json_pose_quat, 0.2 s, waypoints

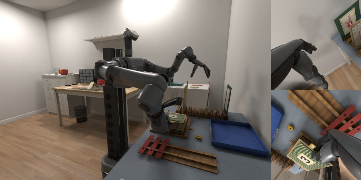R 506 -472 95, -3 98 -17, 3 -17 -98, 0, tips 17 39 123, 24 55 124, 6 54 125, -13 42 57. L 598 154 233, 0 0 -100, -100 0 0, 96, tips 17 13 122, 29 -106 123, 6 -107 125, -18 -107 121. Base. Camera 655 -1051 348, -46 87 -19, 89 46 -3
{"right": {"position": [0.506, -0.472, 0.095], "rotation": [0.642, -0.766, -0.022, -0.001], "gripper": 0.000, "thumb": [0.017, 0.039, 0.123], "index": [0.024, 0.055, 0.124], "middle": [0.006, 0.054, 0.125], "ring": [-0.013, 0.042, 0.057]}, "left": {"position": [0.598, 0.154, 0.233], "rotation": [0.000, 0.707, -0.707, 0.000], "gripper": 0.096, "thumb": [0.017, 0.013, 0.122], "index": [0.029, -0.106, 0.123], "middle": [0.006, -0.107, 0.125], "ring": [-0.018, -0.107, 0.121]}, "base": [0.000, 0.000, 0.000]}

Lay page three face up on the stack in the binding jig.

{"right": {"position": [0.507, -0.455, 0.101], "rotation": [0.646, -0.763, -0.037, -0.005], "thumb": [0.020, 0.063, 0.112], "index": [0.023, 0.043, 0.119], "middle": [0.006, 0.041, 0.118], "ring": [-0.013, 0.041, 0.058]}}
